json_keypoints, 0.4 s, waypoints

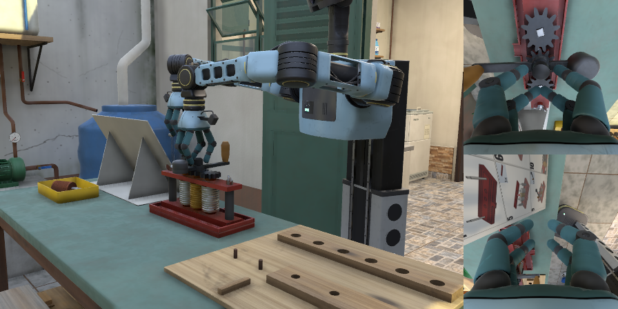R 494 -234 220, 0 1 -100, -92 -39 0, 20, tips 19 -18 131, 19 18 131, -19 18 131, -19 -18 131. L 520 21 172, 0 0 -100, 92 39 0, 37, tips 19 27 131, 19 -26 131, -19 -6 126, -19 6 127. Base. Camera 829 1156 363, -34 -93 -15, -94 35 0
{"right": {"points": [494.3, -234.6, 339.5, 513.0, -226.1, 219.6, 475.9, -241.7, 219.4], "thumb": [18.9, -18.4, 131.0], "index": [18.6, 18.1, 130.6], "middle": [-18.6, 18.3, 130.8], "ring": [-18.6, -17.6, 131.4]}, "left": {"points": [519.3, 20.8, 292.1, 545.9, 31.5, 172.2, 493.6, 9.5, 172.1], "thumb": [19.1, 26.7, 130.8], "index": [18.6, -26.2, 130.6], "middle": [-18.6, -6.4, 126.5], "ring": [-18.6, 5.9, 126.6]}, "base": [0.0, 0.0, 0.000]}

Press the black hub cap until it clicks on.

{"right": {"points": [494.3, -234.0, 339.6, 513.2, -226.0, 219.6, 475.6, -241.7, 219.6], "thumb": [18.9, -18.6, 130.8], "index": [18.6, 17.8, 130.4], "middle": [-18.6, 18.6, 130.5], "ring": [-18.6, -17.5, 131.5]}, "left": {"points": [505.5, 51.6, 312.1, 531.4, 62.3, 192.1, 479.6, 40.7, 192.1], "thumb": [19.1, 26.6, 130.8], "index": [18.6, -26.7, 130.7], "middle": [-18.6, -1.2, 123.7], "ring": [-18.6, 0.6, 123.7]}, "base": [0.0, -0.1, 0.000]}
